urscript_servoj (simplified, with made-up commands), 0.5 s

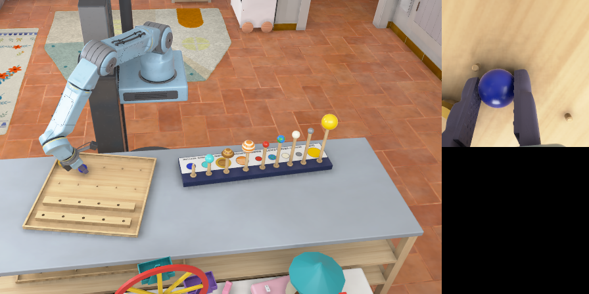R joints 119 70 -17 79 11 70 -17, -240 -432 25, 37 20 -91, 48 -88 0, 31. Torso joints 511. Camera 27 -1695 1199, 15 75 -65, 99 -15 5
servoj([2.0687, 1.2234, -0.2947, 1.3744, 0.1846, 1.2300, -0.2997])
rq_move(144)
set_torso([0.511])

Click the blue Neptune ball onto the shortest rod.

servoj([2.0423, 1.1530, -0.3022, 1.4357, 0.1873, 1.2415, -0.2816])
rq_move(254)
